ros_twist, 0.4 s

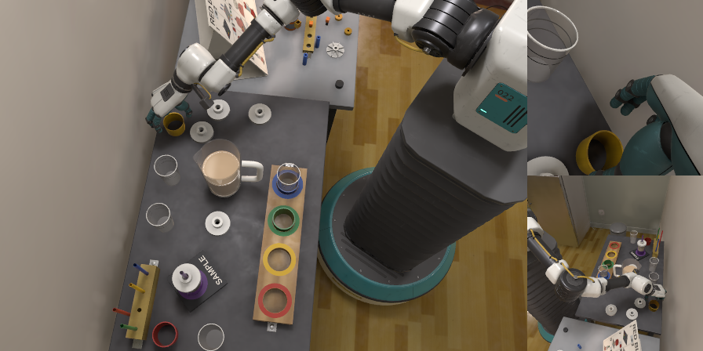R 337 -680 89, 0 0 -100, 88 -47 0, 76, tips 15 2 125, 24 92 125, 6 92 126, -10 40 66, -22 39 60. Base. Camera 682 -113 1275, -29 -21 -93, -59 80 0

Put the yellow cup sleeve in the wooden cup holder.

twist: {linear: {x: -0.021, y: -0.036, z: -0.021}, angular: {x: 0.00, y: 0.00, z: 0.00}}
gripper: {position: 0.076}
thumb: {thumb_x: 0.000, thumb_y: 0.000, thumb_z: 0.000}
index: {index_x: 0.000, index_y: 0.000, index_z: 0.000}
middle: {middle_x: 0.000, middle_y: 0.000, middle_z: 0.000}
ring: {ring_x: 0.000, ring_y: 0.000, ring_z: 0.000}
little: {little_x: 0.000, little_y: 0.000, little_z: 0.000}
cmd_vel: {linear: {x: 0.000, y: 0.000}, angular: {z: 0.000}}
